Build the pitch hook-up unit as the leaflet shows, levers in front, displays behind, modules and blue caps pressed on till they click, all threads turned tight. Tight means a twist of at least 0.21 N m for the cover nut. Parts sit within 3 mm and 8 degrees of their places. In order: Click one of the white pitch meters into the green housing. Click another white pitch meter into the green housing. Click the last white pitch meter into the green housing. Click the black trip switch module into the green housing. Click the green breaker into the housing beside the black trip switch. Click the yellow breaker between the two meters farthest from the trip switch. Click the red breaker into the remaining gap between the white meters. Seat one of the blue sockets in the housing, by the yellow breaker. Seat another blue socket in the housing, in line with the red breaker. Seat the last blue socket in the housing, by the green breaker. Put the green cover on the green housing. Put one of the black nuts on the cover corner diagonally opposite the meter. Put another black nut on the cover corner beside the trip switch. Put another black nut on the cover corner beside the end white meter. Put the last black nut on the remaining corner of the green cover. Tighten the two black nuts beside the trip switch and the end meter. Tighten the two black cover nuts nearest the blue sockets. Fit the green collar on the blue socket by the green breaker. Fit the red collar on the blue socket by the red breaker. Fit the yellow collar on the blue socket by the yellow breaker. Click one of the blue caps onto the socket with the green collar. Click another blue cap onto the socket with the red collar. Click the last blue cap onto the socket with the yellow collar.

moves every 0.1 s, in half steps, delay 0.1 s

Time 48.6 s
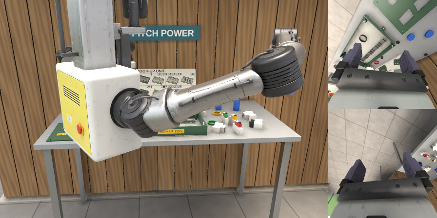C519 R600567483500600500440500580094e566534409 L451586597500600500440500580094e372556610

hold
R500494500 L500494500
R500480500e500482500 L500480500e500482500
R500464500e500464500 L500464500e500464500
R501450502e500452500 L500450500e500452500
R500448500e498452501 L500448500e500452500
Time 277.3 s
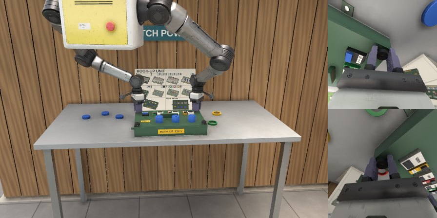C519 R549639639500600500443500418026e568550572 L460639633500600500470500595026e387556641

R501500502500608500500 L503500500500612500500e526464525
R501500502500608500500 L503500500499612498500
R501500502500608500500 L502500499499612498500
R501500502500608500500 L502500499500612500500e528464518
R501500502500608500500 L502500499500612500500
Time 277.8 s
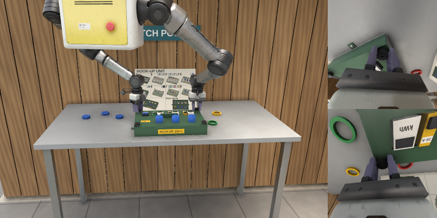C519 R548639639500600500400500501026e565555569 L460639633500600500564500577026e393547647

R501500502500610500500 L502500499500612500500e522476510
R501500502500610500500 L502500499500612500500e512486505
R501500502500610500500e485518492 L502500499500612500500e503498500
R501500502500608500500 L502500499500612500500e503498500
R501500502500608500500 L502500499500612500500e500500500
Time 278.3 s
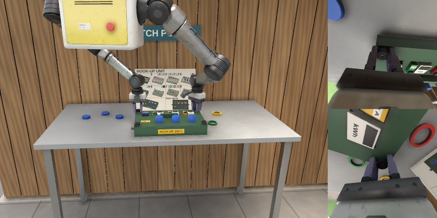C519 R548639639500600500444500583026e561560565 L460639633500600500599501488026e398542649

R501500502500608500500 L502500499500608500500e500500500
R501500502500610500500 L502500499500588500500e496504498
R501500502500606500500 L502500499500564500500
R501500502500586500500 L502500499500536500500
R501500502500560500500
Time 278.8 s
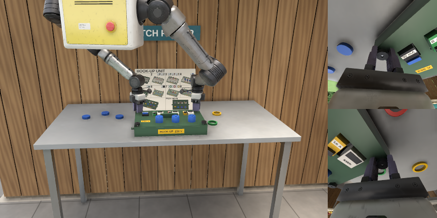C519 R548639639500600500536500593026e555566563 L460639633500600501558501419026e398542649

R501500502500534500500
hold
hold
hold
R501500502500498500512 L502500499500500500512
hold
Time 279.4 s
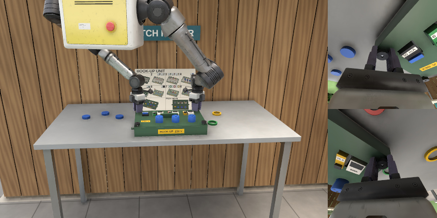C519 R548639640500600500562500579026e553568562 L460639633500600501553501415026e398541649

hold
hold
hold
hold
R499500498500488500500 L500500500500488500500
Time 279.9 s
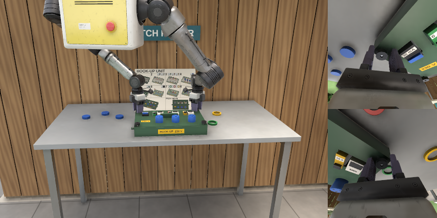C519 R549639640500600500561500579038e553568562 L460639633500600501553501415038e398542649

R500500500500466500500 L501500502500466500500
R500500500500438500500 L500500500500438500500
R500500500500412500500 L498500501500412500500
R500500500500394500500e529470512 L500500500500394500500
R500500500500388500500 L498502501500388500500
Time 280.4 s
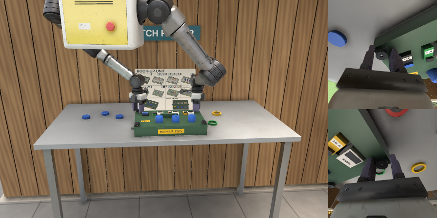C519 R548639640500600500506500600038e557564564 L460639633500600500592501460038e394547647

R503500500500388500500 L500500500500388500500
R502500499498386501500 L498500501500386500500
R499500498498386501500 L499500498500386500500
R500500500500388500500 L500502500500386500500e479534476
R498500501500388500500 L502500499500388500500
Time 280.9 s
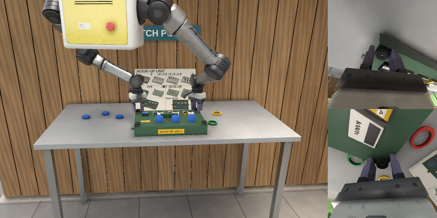C519 R549639640500600500425500566038e562559566 L460639633500600500588501548038e388555642

R500500500500388500500 L500500500500388500500
R501498502500386500500 L500500500500388500500
R500500500498388501500 L500500500500388500500
R500500500498386501500e514476517 L500500500500386500500e489532465
R500500500500388500500 L500502500501388502500
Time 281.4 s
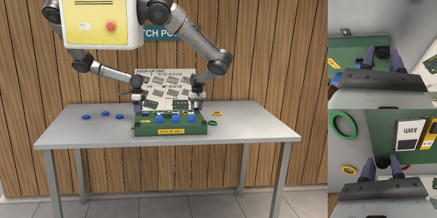C519 R549639640500600500404500472038e565554570 L460639633500600499506501600038e383564633

R500500500500388500500 L500502500501388502500
R500500500500388500500 L499500498500388500500
R502500499500386500500 L499500498500386500500
R500500500500386500500 L500500500500388500500e498530457
R500500500500388500500 L503500500500388500500
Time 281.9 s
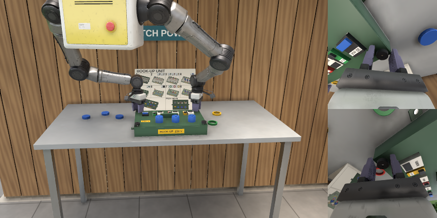C519 R549639640500600500473500404038e568549573 L460639633500600499419500558038e381573622

R498500501500388500500 L501500502500388500500
R500500500500386500500 L500502500500386500500
R502500499498388501500 L499502498501388502500e509526448
R500500500500388500500 L499500498501388502500
R500500500500388500500 L500498500503388500500
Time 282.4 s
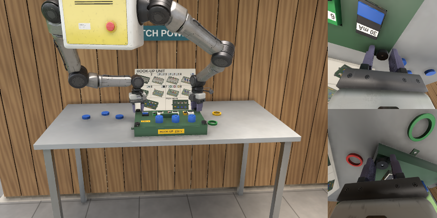C519 R549639640500600500574500433038e569545577 L460639633500600500412500453038e383582607

R500498500500400500500 L500500500500400500500
R502500499500422500500 L502502499500422500500e515512461
R501500502500450500462 L500500500501450502462
R500500500500478500500
L500500500
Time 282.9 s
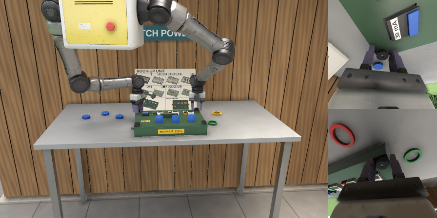C519 R549639640500600500599500486038e570543578 L460639633500600500453500412038e386585598

R500500500500500500500 L501500502500500500500
hold
L500500500
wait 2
R500500500500512500500 L500500500500512500500
R500500500500532500500e501498502 L500500500500534500500
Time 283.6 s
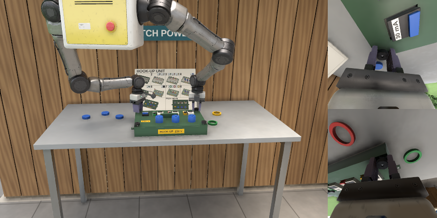C519 R548639640500600500599500486026e570543578 L460639633500600500453500412026e386585598

R500500500500560500500 L500500500500562500500
R500500500500590500500 L500500500500590500500
R500500500500606500500 L500500500499606498500e481476558
R500500500500612500500 L500500500499612498500
R500500500500612500500 L501500502500612500500
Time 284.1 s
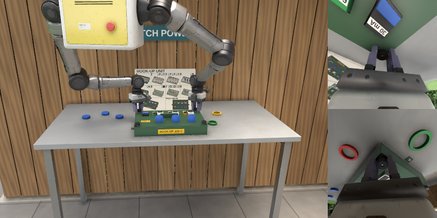C519 R549639640500600500574500433026e570544577 L460639633500600500411500454026e383582607

R500500500500614500500 L501500502500612500500
R500500500500614500500 L501500502500612500500e494468558
R500500500500614500500 L501500502500614500500
R498500501500612500500 L501500502500614500500
R500500503500612500500 L501500502500612500500
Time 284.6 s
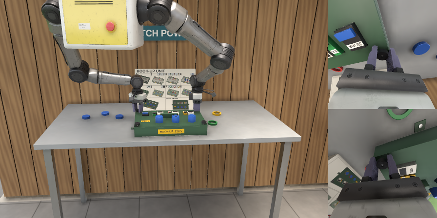C519 R549639639500600500482500402026e568548573 L460639633500600500414500550026e381574621

R500500503500614500500e492512491 L503500500500612500500
R500500503500614500500 L503500500500612500500
R501500502500614500500 L503500500500614500500e512462545
R500500503500612500500 L503500500500614500500
R500500503500612500500 L503500500500612500500
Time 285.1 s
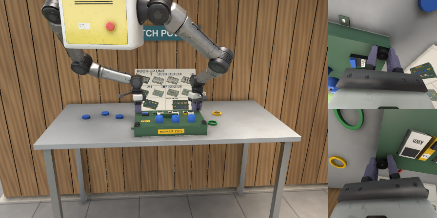C519 R549639639500600500404500472026e566554570 L460639633500600500506500600026e384564634

R500500503500612500500 L503500500500612500500
R501500502500612500500 L502500499500612500500
R501500502500614500500 L502500499500614500500e522460532
R501500502500614500500 L502500499500614500500
R501500502500614500500e484518490 L502500499500614500500
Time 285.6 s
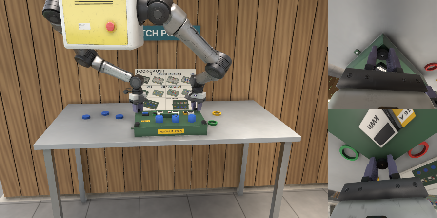C519 R548639639500600500419500558026e563558567 L460639633500600500582500557026e387556641

R501500502500612500500 L502500499500614500500
R501500502500612500500 L502500499500612500500
R501500502500612500500 L502500499500612500500
R501500502500614500500 L502500499500612500500
R501500502500600500500e478522493 L502500499500600500500
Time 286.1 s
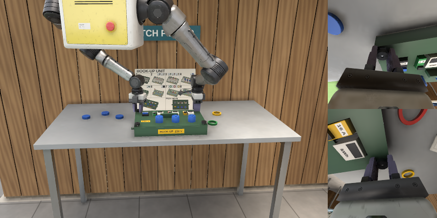C519 R548639639500600500506500600026e557564563 L460639633500600501592500460026e394547646

R501500502500580500500 L502500499500580500500
R501500502500550500500 L502500499500552500500
R501500502500524500500
L502500499500506500500
hold
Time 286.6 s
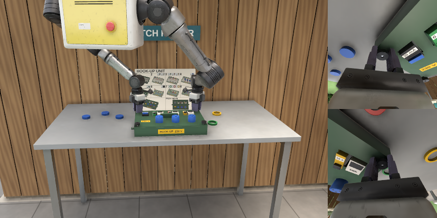C519 R548639640500600500562500579026e553568562 L460639633500600501553501415026e398542649

hold
R501500502500498500512 L502500499500498500512
hold
hold
hold
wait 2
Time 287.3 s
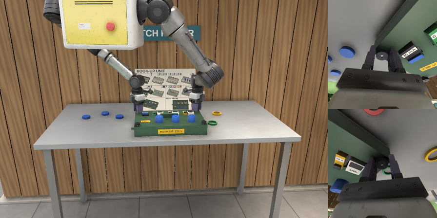C519 R549639640500600500562500579038e553568562 L460639633500600500553500415037e398542649

R499502498500486500500 L500500503500488500500
R499500498500466500500 L501500502500468500500e496504498
R500500500500438500500 L500500500500438500500
R501498502500412500500 L500498500500410500500
R500500500500394500500 L498500501500394500500
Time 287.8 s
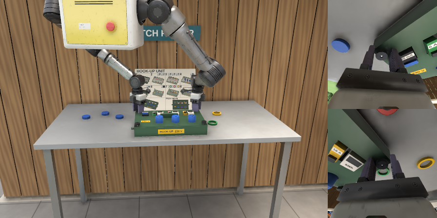C519 R549639640500600500535500594038e555566562 L460639633500600500576500435038e397544648

R500500500500388500500e529470515 L498502501500388500500
R500500500500388500500 L500502500500388500500
R503500500500388500500 L500500500500388500500e478532480
R500500500500386500500 L500500500500388500500
R500500500500388500500 L500500500500386500500
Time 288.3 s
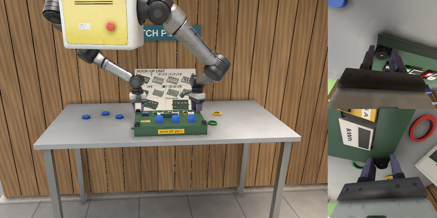C519 R549639640500600500440500580038e561560566 L460639633500600500596500529038e390553643

R498500501500388500500 L500500500500386500500
R499500498500388500500 L500500500500388500500
R500500500500386500500 L500502500500388500500e484532469
R500500500500386500500 L500502500500388500500
R503500500500388500500 L500500500500388500500
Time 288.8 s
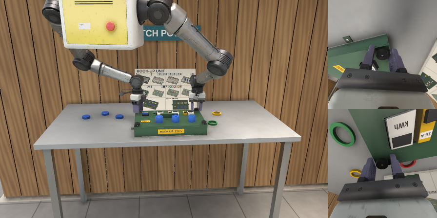C519 R548639640500600501400500491038e565555569 L460639633500600500526500596038e384562636

R500500500500388500500 L499500498500386500500
R500500500500388500500 L499500498500388500500
R499500498500388500500 L500500500500388500500e493532461
R500498500500388500500 L500500500500388500500
R500500500500386500500e510480518 L501500502500388500500
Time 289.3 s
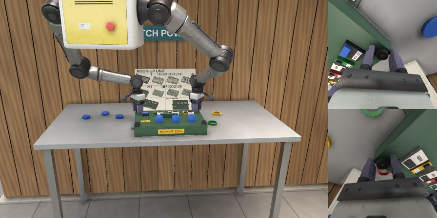C519 R548639639500600500454500411038e567550572 L460639633500600500432501574038e381571625

R500500500500386500500 L500502500500388500500
R501500502500388500500 L500502500501388502500
R500498500500388500500 L500500497501388502500e507526449
R500500500500388500500 L502500499500386500500
R500500500500386500500 L501500502500386500500
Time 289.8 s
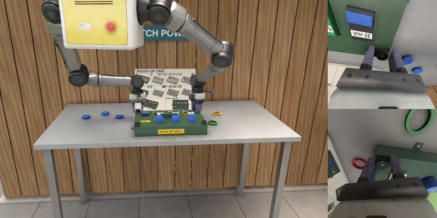C519 R549639640500600500551500414038e569546576 L460639633500600500402500482038e382579613

R500500500500386500500 L500500500500388500500e516524445
R500500500500400500500 L499500498501400502500
R500500500500422500500 L500500500501422502500
R500500500500450500462 L500500500500450500462
R500500500500478500500 L500500500502478499500
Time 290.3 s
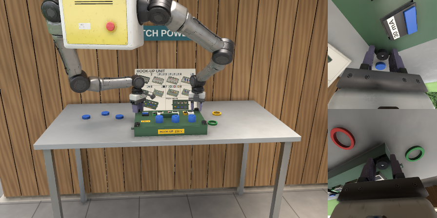C519 R549639640500600500599500484038e570543579 L460639633500600500451500413038e386585598

R500500500500494500500
R500500500
hold
hold
hold
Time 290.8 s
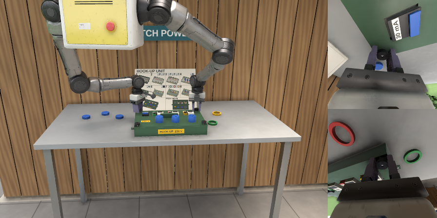C519 R548639640500600500599500487026e570543579 L460639633500600501453501412026e386585598

hold
R500500500500512500500 L500500500500512500500
R500500500500534500500 L500500500500532500500
R500500500500562500500 L500500500500562500500e485488539
R500500500500588500500 L502500499500590500500
R500500500500606500500 L502500499500606500500
R500500500500612500500 L502500499500612500500e487474559
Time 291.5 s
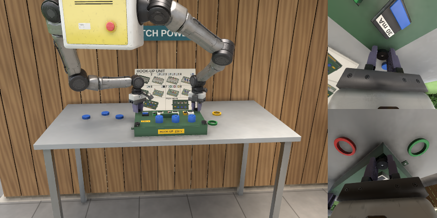C519 R549639640500600500586500449026e570544577 L460639633500600500422501437026e384583604

R500500500500612500500 L502500499500612500500
R500500500500612500500e496510493 L502500499500612500500
R500500500500612500500 L502500499500612500500
R500500500500614500500 L502500499500612500500
R498500501500614500500 L502500499500612500500e501466551
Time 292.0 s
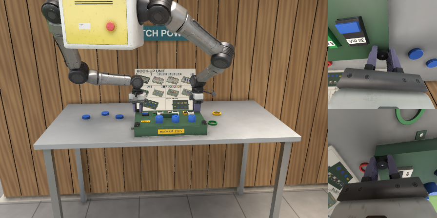C519 R549639639500600500503500400026e569547575 L460639633500600500405500532026e381576618

R500500503500612500500 L502500499500612500500
R500500503500612500500 L502500499500612500500
R500500503500614500500 L502500499500614500500
R500500503500614500500 L500500500500614500500
R500500503500612500500 L500500500500612500500e514462541
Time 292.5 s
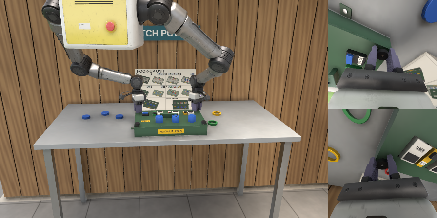C519 R549639639500600500412500453026e566553570 L460639633500600500487500599026e383566632

R500500503500612500500e491514492 L500500500500612500500
R500500503500612500500 L500500500500612500500
R501500502500614500500 L500500500500614500500
R501500502500614500500 L500500500500614500500
R501500502500612500500 L500500500500612500500
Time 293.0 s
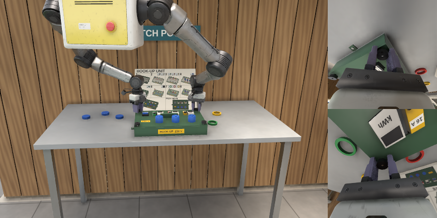C519 R548639639500600500409500541026e564556568 L460639633500600500570500572026e386558639

R501500502500612500500 L501500502500612500500
R501500502500614500500 L501500502500612500500e529460525
R501500502500614500500 L503500500500612500500
R501500502500612500500e481522490 L503500500500612500500
R501500502500612500500 L503500500500614500500
